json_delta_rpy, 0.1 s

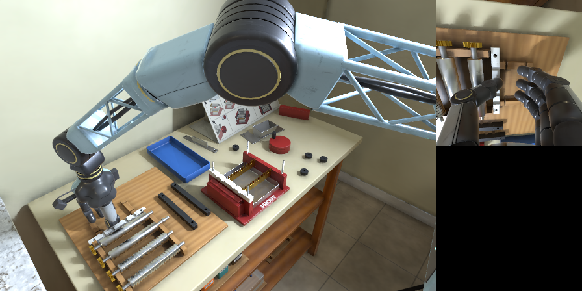R 880 342 50, 10 -2 -99, 98 -16 10, 27, tips 0 -25 175, 30 24 178, 0 25 178, -30 24 178. Base. Camera 274 587 697, 50 -64 -59, -80 -60 -3

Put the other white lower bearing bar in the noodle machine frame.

{"arm": {"position": {"x": 0.7, "y": 7.1, "z": 0.0}, "grip": 0.20}}
